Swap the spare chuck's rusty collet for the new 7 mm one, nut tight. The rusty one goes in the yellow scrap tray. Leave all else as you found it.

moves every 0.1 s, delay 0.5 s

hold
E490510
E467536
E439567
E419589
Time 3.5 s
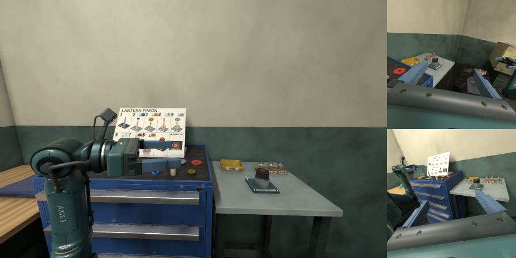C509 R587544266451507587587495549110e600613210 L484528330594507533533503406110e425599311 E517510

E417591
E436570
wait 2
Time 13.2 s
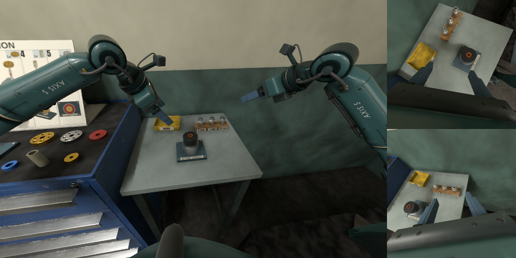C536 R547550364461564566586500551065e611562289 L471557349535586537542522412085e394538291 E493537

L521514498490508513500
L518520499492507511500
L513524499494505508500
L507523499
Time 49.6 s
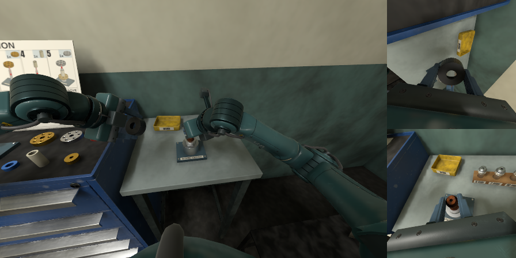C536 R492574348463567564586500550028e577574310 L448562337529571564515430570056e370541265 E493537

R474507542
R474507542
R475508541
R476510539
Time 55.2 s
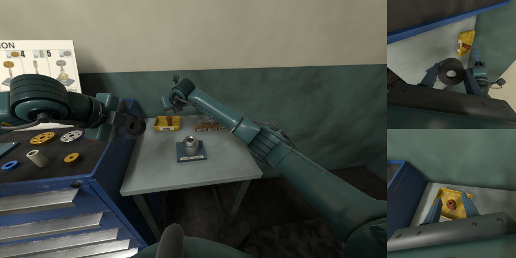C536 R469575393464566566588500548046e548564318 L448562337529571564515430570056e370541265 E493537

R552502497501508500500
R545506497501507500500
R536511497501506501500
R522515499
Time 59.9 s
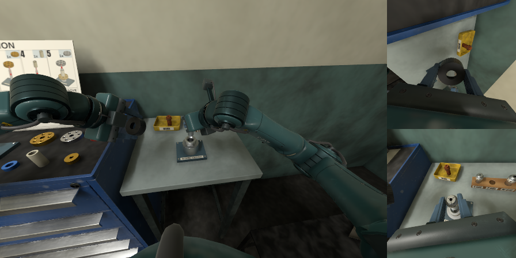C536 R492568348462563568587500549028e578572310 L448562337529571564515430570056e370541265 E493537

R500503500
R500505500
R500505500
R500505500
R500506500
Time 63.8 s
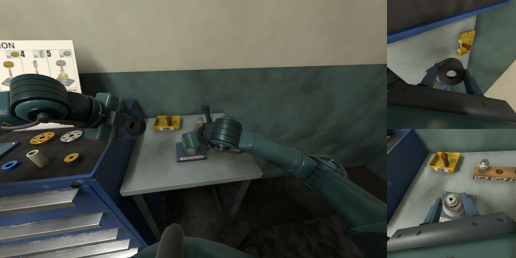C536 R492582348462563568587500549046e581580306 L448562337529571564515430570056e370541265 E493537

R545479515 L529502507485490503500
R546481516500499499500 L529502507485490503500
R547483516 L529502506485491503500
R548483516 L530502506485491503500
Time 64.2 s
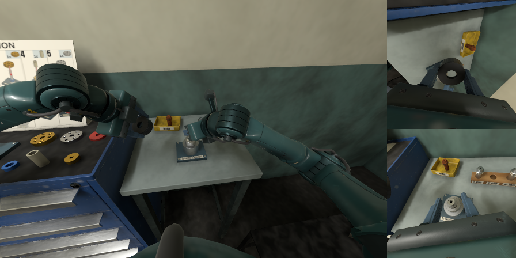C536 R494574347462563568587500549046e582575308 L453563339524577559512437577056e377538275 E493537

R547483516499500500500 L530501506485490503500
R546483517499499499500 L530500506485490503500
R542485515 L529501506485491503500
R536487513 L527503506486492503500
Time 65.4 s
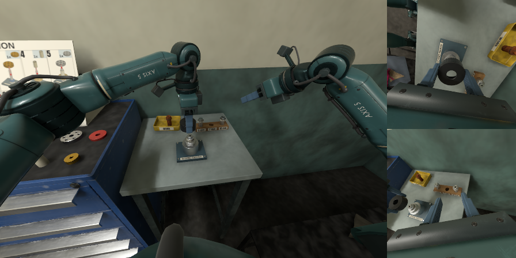C536 R546550364460564565586501552046e613560288 L489569347500600502479498598056e430531304 E493537

hold
hold
hold
hold
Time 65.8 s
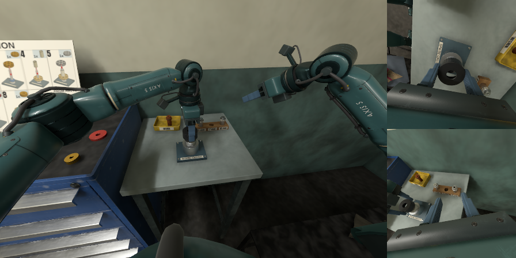C536 R547550364460564565586500552046e613560288 L490579347500600500478500597056e430535304 E493537

L500500500
L500503500
L501505499499499500500
L501505499
L500505499500500500500
L500505500
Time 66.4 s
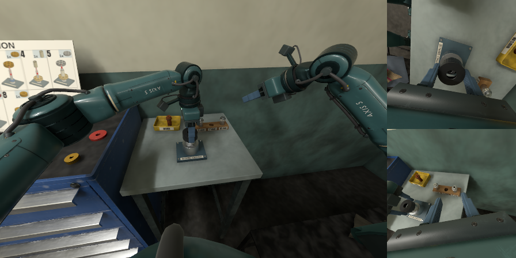C536 R547550364460564565586500552046e613560288 L490579347500600500478500597056e430536304 E493537

L500505500
L500505500
L500505500
L500499500500500500500
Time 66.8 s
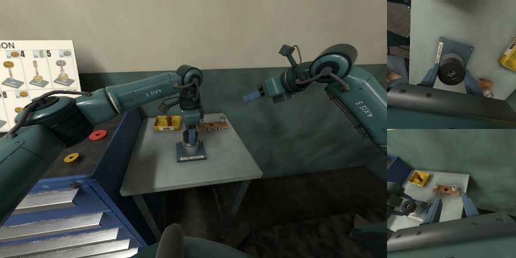C536 R547550364460564565586500552046e613560288 L490582347500600500477500597056e430537304 E493537

hold
hold
hold
hold
hold
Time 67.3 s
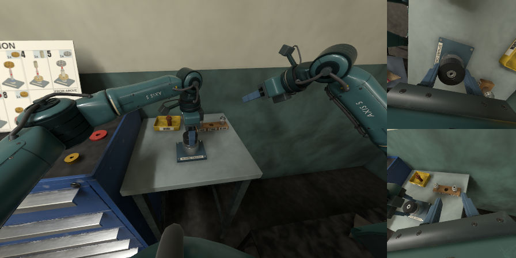C536 R547550365460564565586500552046e613560288 L490583348500600501477500597056e429538305 E493537

L500500500499508500500
L500501500499519500500
L500501500500534500500
L500501500500548500500
L500501500500554500500
L500501500500555499500
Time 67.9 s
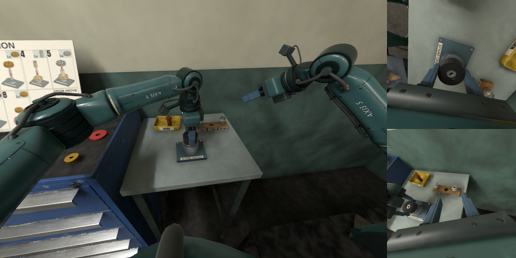C536 R547550364460564565586500552046e613560288 L490583347500600500477500597056e429538304 E493537

L500501500500556499500
L500501500500556499500
L500501500500556499500
L500501500500556499500
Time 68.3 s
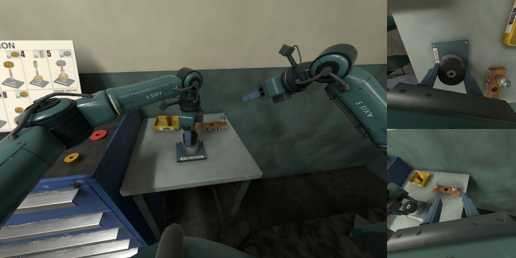C536 R547550365460564565586500552046e613560288 L490583347500600500515500599056e430538305 E493537

L500501500500556499500
L500501500500556499500
L500501500500556498500
L500501500500555498500
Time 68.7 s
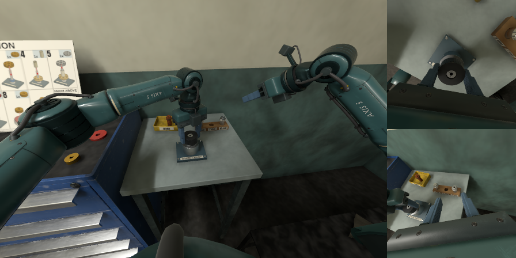C536 R547550365460564565586500552046e613560288 L490583347500600500588500547056e430538305 E493537

L500500500500556498500
L500500500500555498500
L500500500499556498500
L500500500499556499500
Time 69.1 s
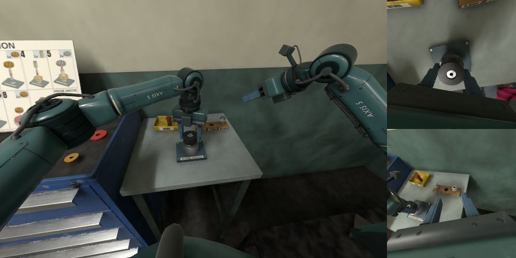C536 R547550365460564565586500552046e613560288 L490583347499600500594501466056e430538305 E493537

L500500500499556499500
L500500500499556499500
L500500500499555499500
L500500500499555500500
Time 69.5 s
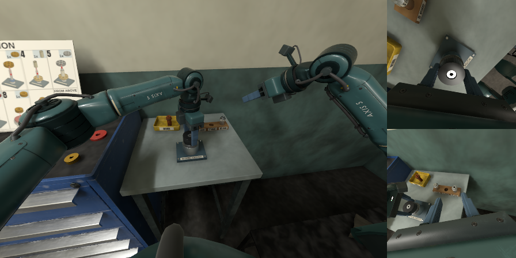C536 R547550364460564565586500552046e613560288 L490583347499600501538501408056e430538305 E493537

L500500500500556500500
L500500500500556500500
L500500500500555500500
L500500500500556499500
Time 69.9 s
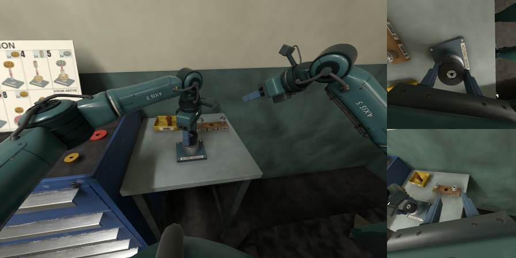C536 R547550365460564565586500552046e613560288 L490583347500600501457501410056e430539305 E493537

L500500500500556499500
L500500500500553499500
L500500500500541499500
L500500500500526499500
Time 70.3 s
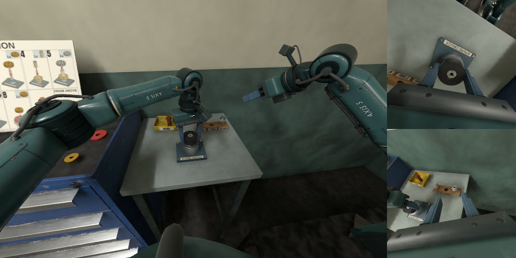C536 R547550364460564565586500552046e613560288 L490583347500600500404500471056e430539305 E493537

L500500500500513499500
hold
hold
L500501500500492499510
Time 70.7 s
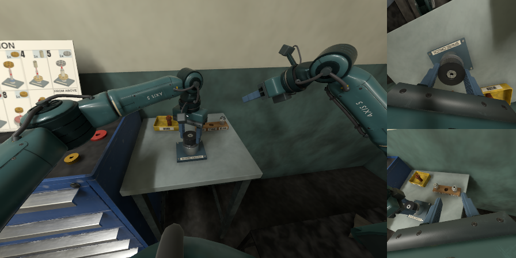C536 R547550364460564565586500552046e613560288 L490583347499600500413499550056e430539305 E493537

L500500500500481499500
L500500500500465499500
L500500500500452500500
L500500500499446500500
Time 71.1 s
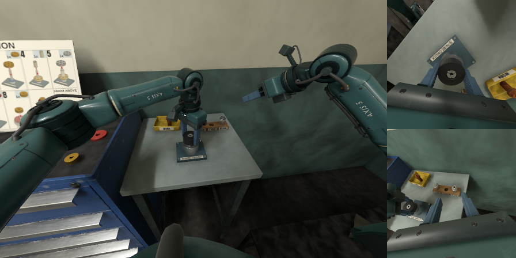C536 R547550364460564565586500552046e613560288 L490583347499600500428499570056e430539305 E493537

L500500500499444500500
L500500500500444500500
L500500500500444501500
L500500500500444501500
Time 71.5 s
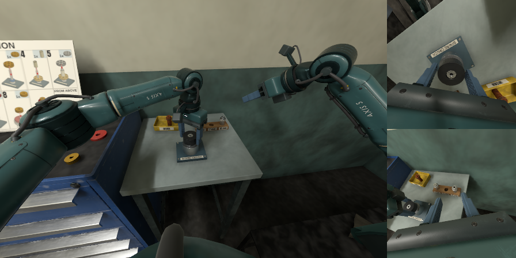C536 R547550364460564565586500552046e613560288 L490583347500600500412500547066e430539305 E493537

L501500500500444500500
L500500500500445500500
L500500500499445500500
L500500500499444500500
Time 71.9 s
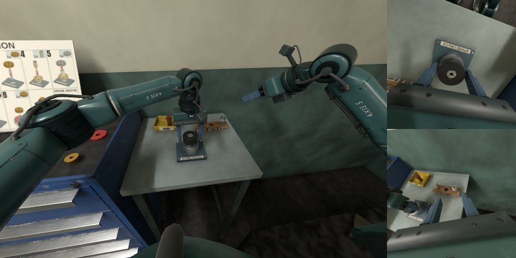C536 R547550364460564565586500552046e613560288 L490583347500600500406500467066e430539305 E493537

L500500500500444501500
L500500500500445501500e500503500
L500500500500445500500
L500500500500445500500
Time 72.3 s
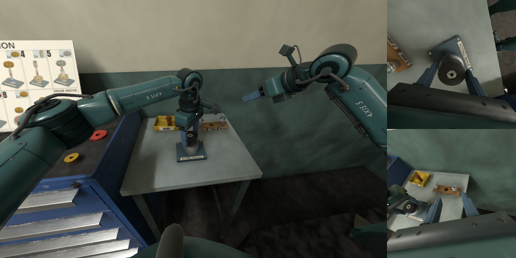C536 R547550364460564565586500552046e613560288 L490583347500600500461500408066e430538305 E493537

L500500500500445501500
L500500500499444501500
L500500500499444500500
L500500500500445500500
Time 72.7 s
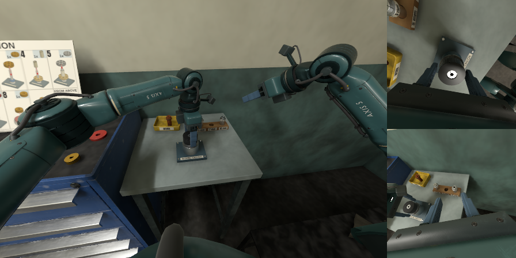C536 R547550365460564565586500552046e613560288 L490583347500600500542500409066e430538305 E493537

L500500500500444501500
L500500500500444501500
L500500500500444501500
L500500500499445500500
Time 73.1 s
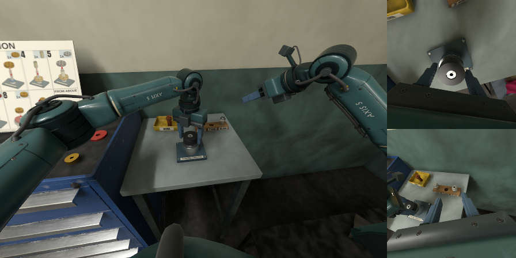C536 R547550364460564565586500552046e613560288 L490584347500600500596500470066e430539305 E493537

L500500500499444500500
L500500500500444501500
L500500500500447501500
L500500499500459500500
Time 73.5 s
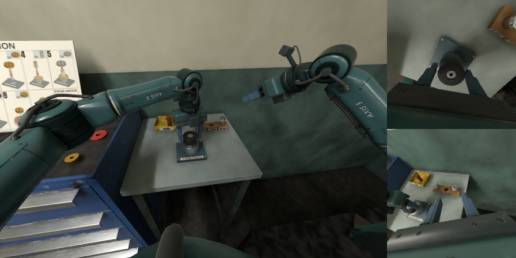C536 R547550364460564565586500552046e613560288 L490584347500600500586500551066e430538305 E493537

L500500500500475500460
L500500500500496500460
L500501500500514500460
L500501500500534500490
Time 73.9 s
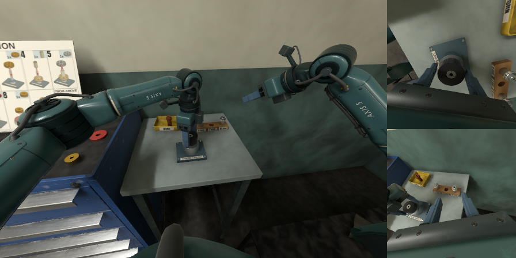C536 R547550364460564565586500552046e613560288 L490584347500600500521500598066e430538305 E493537

L500501500500548500490
L500501500500554499490
L500501500500556499500
L500501500500556499500
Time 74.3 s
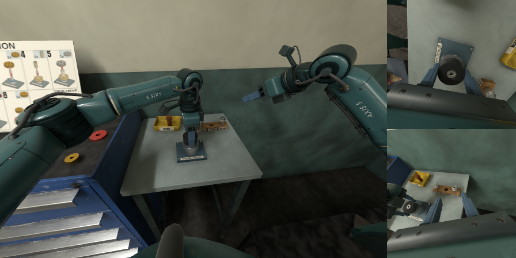C536 R547550364460564565586500552046e613560288 L490584347500600500480500598056e430538305 E493537

L500501500500555499500
L500501500500556499500
L500501500500556499500
L500501500500556499500
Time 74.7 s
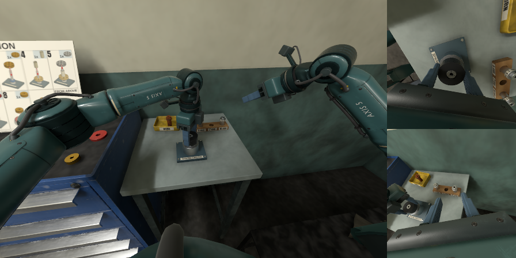C536 R547550365460564565586500552046e613560288 L490584347500600500534500594055e430538305 E493537

L500500500500556498500
L500500500499556498500
L500500500499556498500
L500500500499556498500
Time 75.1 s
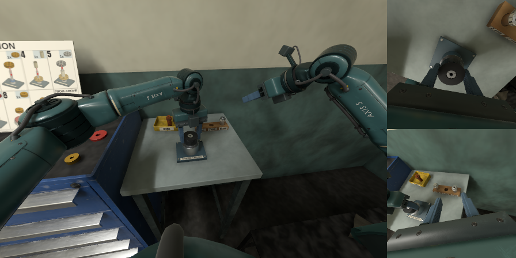C536 R547550365460564565586500552046e613560288 L490584347499600500596501528055e430538305 E493537

L500500500499556498500
L500500500499555499500
L500500500499555499500
L500500500499555499500
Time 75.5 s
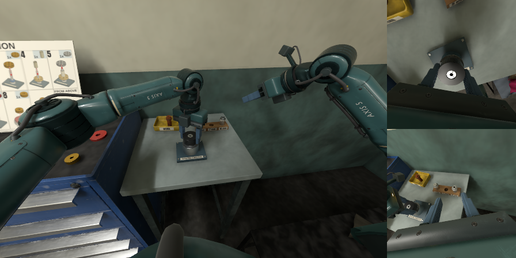C536 R547550364460564565586500552046e613560288 L490584347499600501585501447055e430538305 E493537

L500500500499556499500
L500500500499556499500
L500500500499556499500
L500500500500556499500
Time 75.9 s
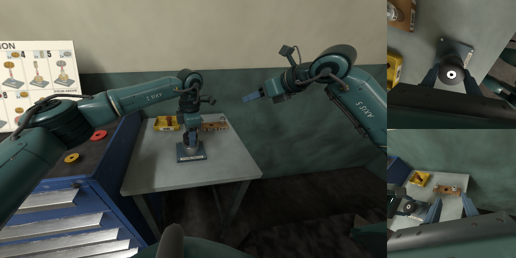C536 R547550365460564565586500552046e613560288 L490584347499600501518501402055e430538305 E493537

L500500500500556499500
L500500500500555499500
L500500500500556499500
L500500500500556499500
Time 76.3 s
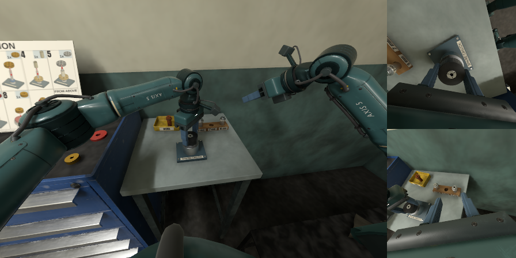C536 R547550365460564565586500552046e613560288 L490584347500600501439500420055e430539305 E493537

L500500500500553499500
L500500500500540499500
L500500500500526499500
L500500500499513499500
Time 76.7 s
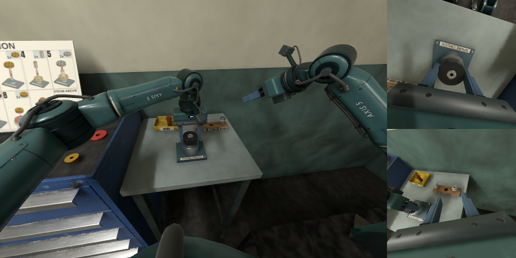C536 R547550364460564565586500552046e613560288 L490584347500600500400500491055e430539305 E493537

hold
hold
hold
hold
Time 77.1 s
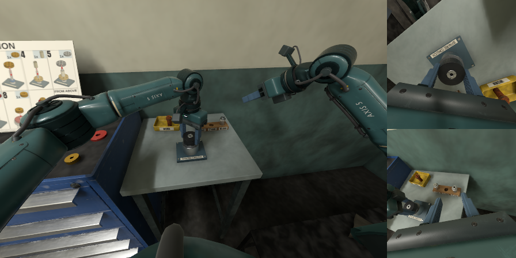C536 R547550364460564565586500552046e613560288 L490584347499600500418499557055e430539305 E493537

L500500500499492499511
L500500500499481499500
L500500500499466499500
L500500500500452500500
L500500500500446500500
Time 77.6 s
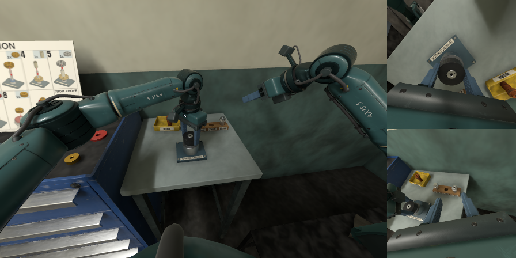C536 R547550365460564565586500552046e613560288 L490584347499600500428499570055e430539305 E493537

L500500500500445500500
L500500500499444500500
L500500500499444501500
L501500500499444501500
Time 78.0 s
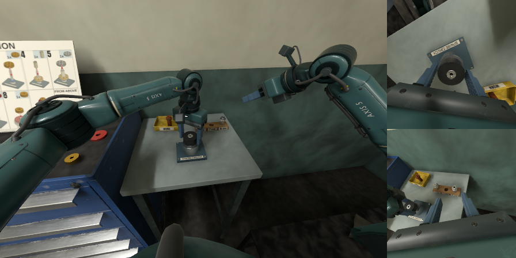C536 R547550364460564565586500552046e613560288 L490584347500600500407500538066e430539305 E493537

L501500499500444500500e501503501
L500500499500444500500
L499500500500445501500
L500500500500445501500
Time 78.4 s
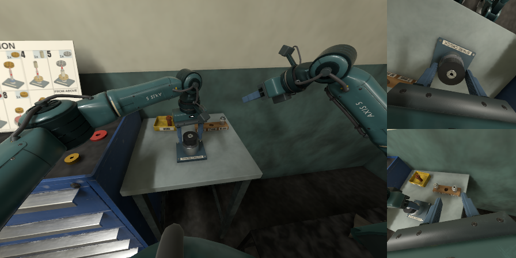C536 R547550364460564565586500552046e613560288 L490584347500600500409500458066e429539305 E493537

L500500500500445500500
L500500500500444500500
L500500500500444501500
L500500500499444501500
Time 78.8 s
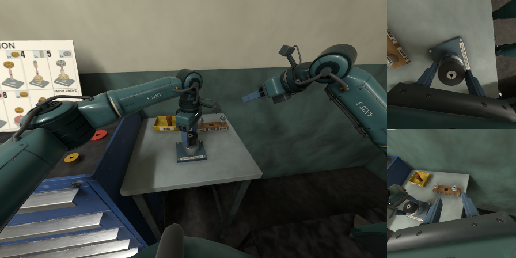C536 R547550364460564565586500552046e613560288 L490584347500600500471500404066e430539305 E493537

L500500500499445500500
L500500500500444500500
L500500500500444501500
L500500500500445501500
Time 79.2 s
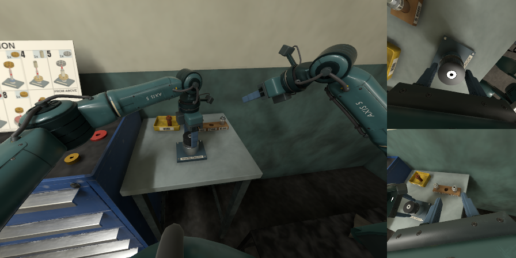C536 R547550364460564565586500552046e613560288 L490584347500600500551500414066e430539305 E493537

L500500500500445501500
L500500500500444500500
L500500500500444500500
L500500500499444500500
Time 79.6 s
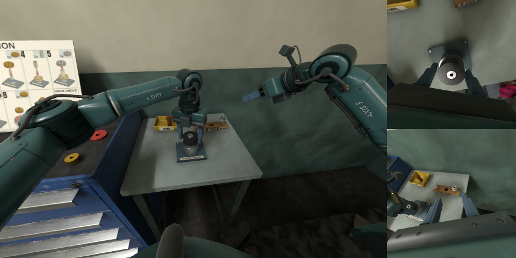C536 R547550364460564565586500552046e613560288 L490584347500600500595500470066e430539305 E493537

L500500500499445500500
L500501500500445501500
L500501500500446501500
L500500500500459500500
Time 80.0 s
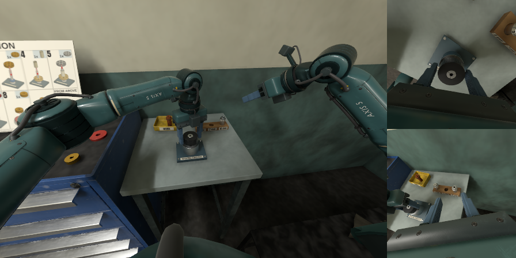C536 R547550364460564565586500552046e613560288 L490584347500600500580500559066e430538305 E493537

L500499500499475500460
L500500500499495500460
L500501500500514500460
L500501500501534500460
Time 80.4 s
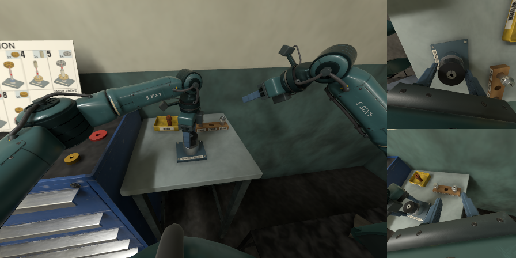C536 R547550364460564565586500552046e613560288 L490584347500600500521500598066e429538304 E493537

L500501500500549500490
L500501500500555499490
L500501500500556499490
L500501500500555499500
